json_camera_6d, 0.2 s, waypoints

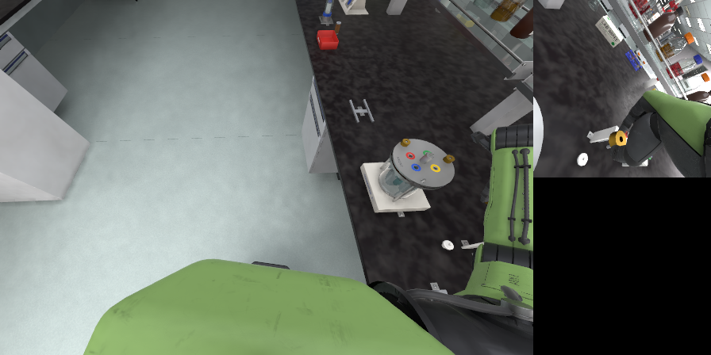R 648 61 567, -1 76 65, 100 3 -3, 11, tips 17 29 124, 16 65 125, 7 46 63, -10 43 56. Base. Camera 1589, 0 -49 -87
{"arm": {"position": [0.648, 0.061, 0.567], "rotation": [0.044, -0.652, 0.757, 0.999, 0.034, -0.029], "gripper": 0.011, "thumb": [0.017, 0.029, 0.124], "index": [0.016, 0.065, 0.125], "middle": [0.007, 0.046, 0.063], "ring": [-0.010, 0.043, 0.056]}, "base": [0.000, 0.000, 0.000]}

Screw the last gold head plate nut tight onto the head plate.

{"arm": {"position": [0.621, 0.040, 0.575], "rotation": [-0.110, -0.647, 0.755, 0.993, -0.109, 0.052], "gripper": 0.000, "thumb": [0.018, 0.041, 0.121], "index": [0.017, 0.054, 0.122], "middle": [0.007, 0.045, 0.063], "ring": [-0.010, 0.043, 0.056]}, "base": [0.000, 0.000, 0.000]}
